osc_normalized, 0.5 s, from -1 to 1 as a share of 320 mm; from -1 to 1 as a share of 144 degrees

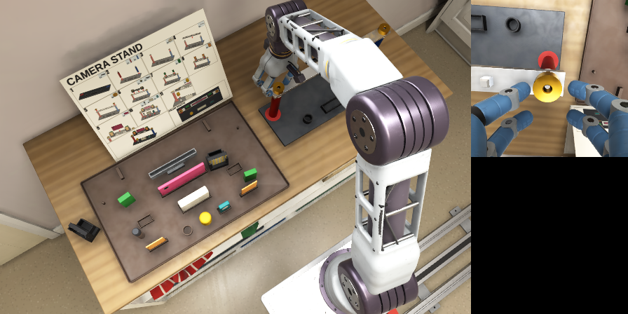R 825 -117 183, 1 1 -100, -9 100 1, 40, tips 18 -28 147, 18 28 147, -18 27 147, -18 -28 146. Camera 418 272 1097, 29 -19 -94, -54 -84 0

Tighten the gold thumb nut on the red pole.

[-0.027, 0.039, -0.007, -0.004, -0.001, 0.355, 0.37, 0.000, 0.000, 0.000, 0.000, 0.000, 0.000, 0.000, 0.000, 0.000, 0.000, 0.000, 0.000]
